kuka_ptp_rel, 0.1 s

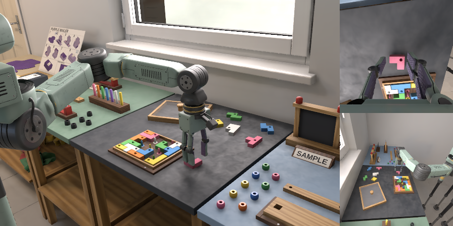R joints -27 100 90 108 81 87 16, 650 -224 43, -1 0 -100, -99 12 1, 53. Torso joints 604. Base. Camera -33 -834 590, 63 66 -40, 70 -71 -8

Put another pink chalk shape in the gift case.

PTP_REL {A1 -0.35, A2 -0.10, A3 0.15, A4 0.39, A5 0.17, A6 -0.17, A7 -0.02}
